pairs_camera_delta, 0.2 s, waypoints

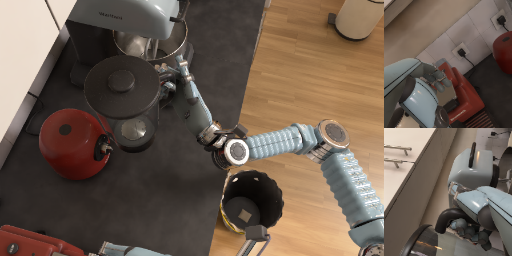R -85 -99 749, -78 -5 -62, -24 -90 37, 0, tips 56 137 65, 24 76 76, 6 80 79, -13 78 72, -30 82 81. L -78 228 573, -2 43 90, 97 24 -9, 108, tips 16 -23 126, 25 -155 127, 6 -155 127, -11 -156 122, -28 -156 103. Camera 1847, 2 -43 -90

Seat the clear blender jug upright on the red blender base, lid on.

R: position x=-40 y=+6 z=-36 rotation rx=-0.8 ry=+1.1 rz=+2.2 index index_x=+0 index_y=+0 index_z=-1 middle middle_x=+0 middle_y=+0 middle_z=-1 ring ring_x=+0 ring_y=+0 ring_z=+0 little little_x=-1 little_y=-1 little_z=+0 | L: position x=+0 y=+1 z=-1 rotation rx=+0.1 ry=+0.0 rz=+0.0
